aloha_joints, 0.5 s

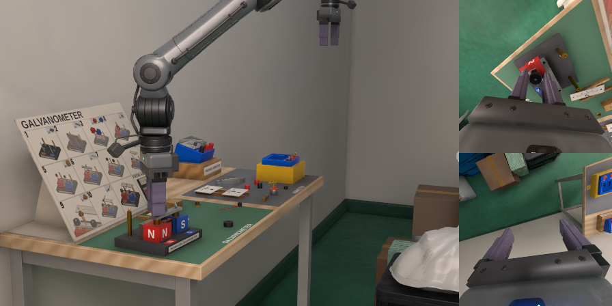R joints -30 108 15 103 -70 11 112, 392 -525 427, 0 0 -100, 0 100 0, 94. L joints 20 62 -52 48 -51 -2 -66, 310 649 91, 0 0 -100, 76 -66 0, 30. Torso joints 728. Base. Camera -483 1720 452, 49 -85 -18, -87 -50 1
[0.348, 1.079, -0.905, 0.833, -0.894, -0.029, -1.160, 0.32, -0.524, 1.878, 0.254, 1.805, -1.228, 0.191, 1.958, 1.00, 0.728, 0.000, 0.000, 0.000]

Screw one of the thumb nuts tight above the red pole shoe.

[0.209, 1.012, -0.541, 0.804, -0.984, -0.200, -0.220, 0.32, -0.521, 1.878, 0.254, 1.806, -1.230, 0.192, 1.957, 1.00, 0.727, 0.000, 0.000, 0.000]
